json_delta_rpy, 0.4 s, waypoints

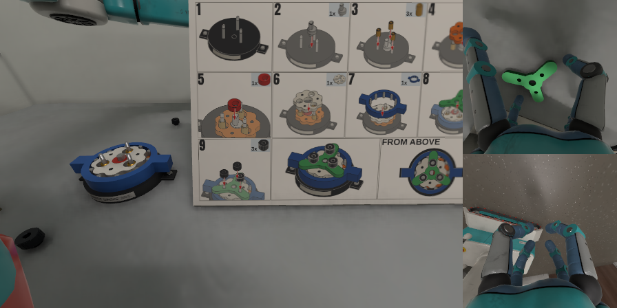R -155 -412 451, -2 0 -100, -89 45 1, 30, tips 0 -22 123, 21 0 123, 0 22 123, -21 0 123. L 550 319 846, -1 0 -100, 90 43 -1, 92, tips 0 53 123, 95 0 110, 0 -52 124, -95 0 110. Base. Head 34 34. Camera 150 50 1020, 68 47 -57, 56 -83 0

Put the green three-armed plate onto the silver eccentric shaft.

{"right": {"position": {"x": 0.1, "y": 0.0, "z": 0.0}, "thumb": {"thumb_x": 0.0, "thumb_y": -0.1, "thumb_z": 0.0}, "index": {"index_x": 0.4, "index_y": 0.0, "index_z": 0.5}, "middle": {"middle_x": 0.0, "middle_y": -0.1, "middle_z": 0.6}, "ring": {"ring_x": -0.4, "ring_y": 0.0, "ring_z": 0.4}}, "left": {"position": {"x": 0.0, "y": 2.1, "z": -7.2}, "rotation": {"roll": 0.0, "pitch": 0.0, "yaw": -0.6}, "grip": 0.74, "thumb": {"thumb_x": 0.0, "thumb_y": 0.4, "thumb_z": -0.1}, "index": {"index_x": 1.5, "index_y": 0.0, "index_z": -1.4}, "middle": {"middle_x": 0.0, "middle_y": -1.5, "middle_z": -0.1}, "ring": {"ring_x": -1.4, "ring_y": 0.0, "ring_z": -1.4}}, "base": {"forward": -0.3, "left": 0.0, "turn_left": 0.0}, "head": {"pan": -0.1, "tilt": 0.0}}
